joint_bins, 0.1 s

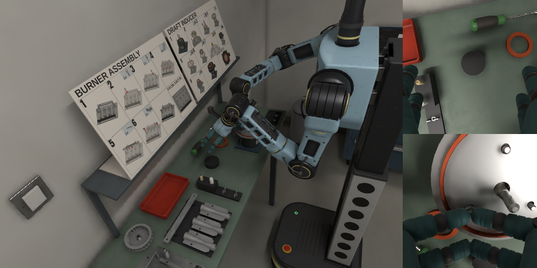R joints 60 21 -81 96 61 -86 -74, 430 -12 90, 4 6 -100, -83 55 0, 0, tips 19 -7 109, 19 9 110, -19 6 108, -19 -6 108. L joints 2 -6 -3 134 0 -107 78, 447 186 185, 48 -12 -87, -25 -97 0, 112, tips 19 66 131, 19 -66 131, -19 -66 131, -19 66 132. Torso joints 781. Base. Camera 49 920 876, 42 -66 -62, -89 -44 -13

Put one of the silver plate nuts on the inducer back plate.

124 127 133 127 122 123 167 0 128 128 128 128 128 128 128 128 128 128 128 128 128 128 128 128 128 128 128 255 128 128 128 128 128 128 128 128 128 128 128 128 128 128 128 128
